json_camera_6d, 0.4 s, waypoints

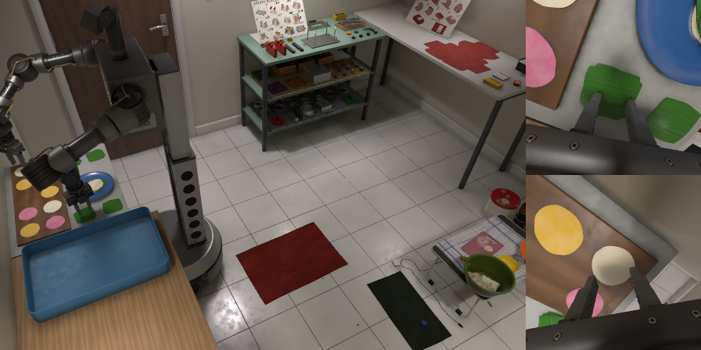R -1168 -57 1996, -1 74 67, -96 -18 19, 47. L -777 151 1821, -1 74 67, 75 -44 49, 36. Base. Camera 1376, 1 -74 -67
{"right": {"position": [-1.168, -0.057, 1.996], "rotation": [-0.263, 0.648, -0.715, -0.965, -0.181, 0.191], "gripper": 0.047}, "left": {"position": [-0.777, 0.151, 1.821], "rotation": [-0.657, -0.511, 0.553, 0.754, -0.440, 0.489], "gripper": 0.036}, "base": [0.000, 0.000, 0.000]}

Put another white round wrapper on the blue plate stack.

{"right": {"position": [-1.167, -0.057, 1.996], "rotation": [-0.263, 0.648, -0.715, -0.965, -0.181, 0.191], "gripper": 0.047}, "left": {"position": [-0.778, 0.166, 1.834], "rotation": [-0.649, -0.517, 0.558, 0.761, -0.433, 0.483], "gripper": 0.036}, "base": [0.000, 0.000, 0.000]}
